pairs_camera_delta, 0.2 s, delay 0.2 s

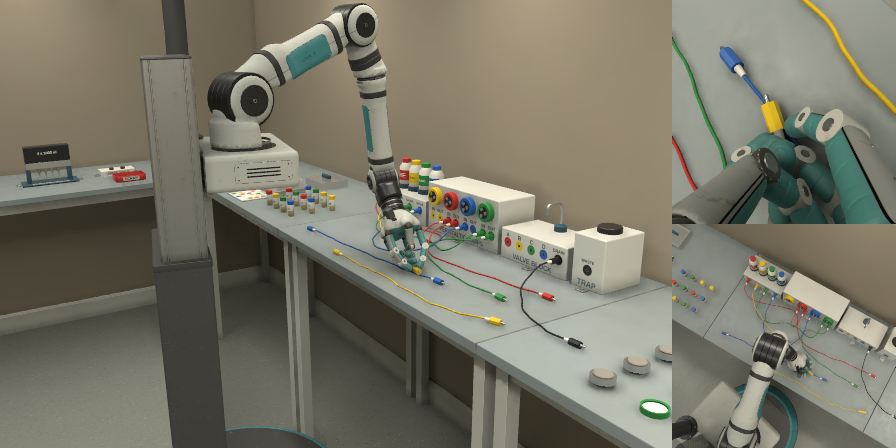R 194 105 1669, 27 89 -36, -28 43 86, 20, tips 0 30 92, 14 -4 147, -4 -9 130, 7 -13 112, -14 -5 147. Base. Camera 578, -3 -96 -27

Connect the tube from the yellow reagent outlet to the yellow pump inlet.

position x=+0 y=+4 z=+1 grip=+4 thumb thumb_x=+0 thumb_y=-3 thumb_z=+6 index index_x=+0 index_y=+0 index_z=+0 middle middle_x=-5 middle_y=-3 middle_z=-6 ring ring_x=+3 ring_y=-2 ring_z=-7 little little_x=+0 little_y=+0 little_z=+0 | base forward=+0 left=+0 turn_left=+0.0
